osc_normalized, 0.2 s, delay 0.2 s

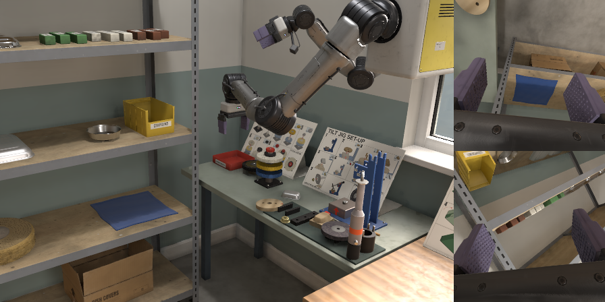R 526 201 703, 57 66 -49, -57 74 35, 94. L 529 314 377, 0 0 -100, 0 100 0, 94. Base. Camera -855 1354 888, 76 -56 -33, -58 -81 2

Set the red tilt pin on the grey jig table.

[0.000, 0.000, 0.000, 0.000, 0.000, 0.000, -1.00, -0.193, -0.157, 0.010, 0.001, -0.001, 0.072, -0.15, 0.000, 0.000, 0.000]
